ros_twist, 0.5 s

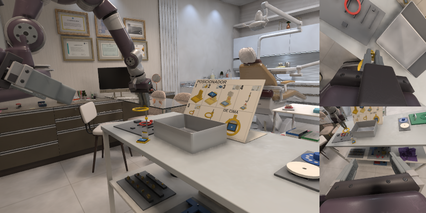R 336 -65 291, 40 77 -50, 87 -48 -4, 94. L 355 513 173, 10 36 -93, 97 -26 0, 13. Base. Camera 597 -381 320, -19 97 -17, 98 18 -4

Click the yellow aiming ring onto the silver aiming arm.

right_twist: {linear: {x: 0.000, y: 0.000, z: 0.000}, angular: {x: 0.00, y: 0.00, z: 0.00}}
right_gripper: {position: 0.094}
left_twist: {linear: {x: 0.001, y: 0.000, z: -0.021}, angular: {x: 0.00, y: 0.00, z: 0.00}}
left_gripper: {position: 0.000}
cmd_vel: {linear: {x: 0.000, y: 0.000}, angular: {z: 0.000}}
